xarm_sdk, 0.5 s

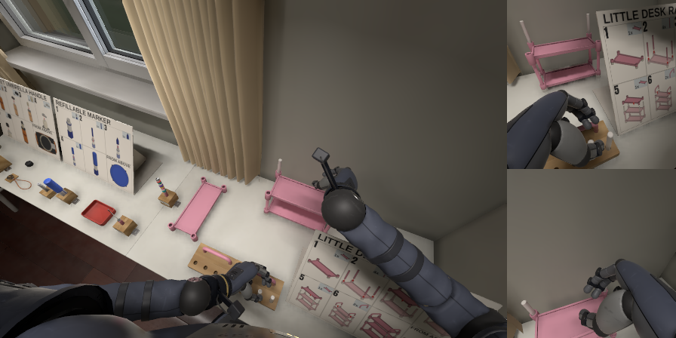R 498 -110 327, 45 38 -81, 64 -77 0, 24, tips 15 27 124, 24 66 125, 6 66 125, -10 40 66, -21 39 59. L 236 8 126, -17 -53 -83, -95 31 0, 24, tips 15 -27 124, 24 -67 125, 6 -66 125, -10 -40 66, -21 -39 59. Base. Camera 123 13 846, 59 10 -80, 18 -98 0
right.set_servo_cartesian([497.5, -110.3, 327.4, 179.8, -36.2, 39.9])
right.set_gripper_position(211)
right.move_thumb(14.6, 27.1, 123.9)
right.move_index(23.7, 66.0, 125.1)
right.move_middle(5.9, 65.8, 125.0)
right.move_ring(-9.5, 40.1, 66.3)
right.move_little(-21.3, 38.5, 59.5)
left.set_servo_cartesian([235.5, 7.6, 125.8, -180.0, -33.5, -108.0])
left.set_gripper_position(213)
left.move_thumb(15.1, -27.3, 124.3)
left.move_index(23.6, -66.6, 125.0)
left.move_middle(6.3, -66.0, 125.0)
left.move_ring(-9.6, -40.2, 66.4)
left.move_little(-21.5, -39.0, 59.5)
base.move(0.0, 0.0, 0.0)

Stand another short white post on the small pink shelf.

right.set_servo_cartesian([497.4, -110.4, 327.6, 179.8, -36.2, 39.9])
right.move_thumb(14.7, 27.1, 123.9)
right.move_index(23.7, 65.6, 125.0)
right.move_middle(5.8, 65.9, 125.0)
right.move_ring(-9.6, 40.0, 66.2)
right.move_little(-20.8, 38.6, 58.9)
left.set_servo_cartesian([230.7, -6.6, 103.8, -180.0, -33.5, -108.0])
left.set_gripper_position(214)
left.move_thumb(15.2, -26.7, 124.3)
left.move_index(23.6, -66.7, 125.0)
left.move_middle(6.3, -65.9, 125.0)
left.move_ring(-9.6, -40.2, 66.6)
left.move_little(-20.5, -39.0, 59.6)
